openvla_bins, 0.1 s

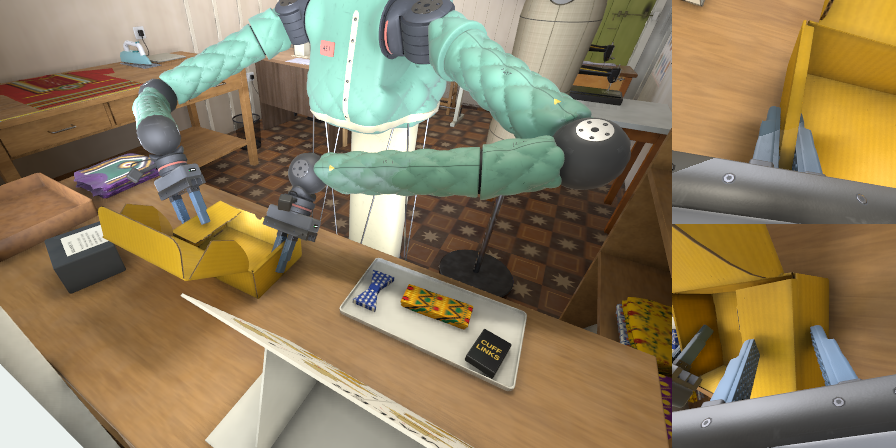R -322 -5 793, 35 93 10, -81 25 53, 52. L -125 89 739, -32 95 0, -87 -30 40, 9. Base. Camera 1390, 0 -81 -59

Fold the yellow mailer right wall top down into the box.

129 130 129 132 123 145 114 128 128 128 128 128 128 0 128 128 128
